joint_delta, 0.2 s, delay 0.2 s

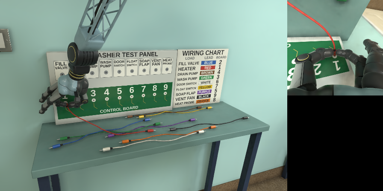R joints -33 69 -16 75 30 9 -71, 929 348 106, 51 10 -86, 22 95 24, 5, tips 0 -16 158, 30 94 176, 0 12 161, -30 95 177. Torso joints 706. Camera 118 626 450, 70 -62 -34, -66 -75 3

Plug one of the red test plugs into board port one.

R500508492480499514506495t500512492i500500500m500481488r500500500
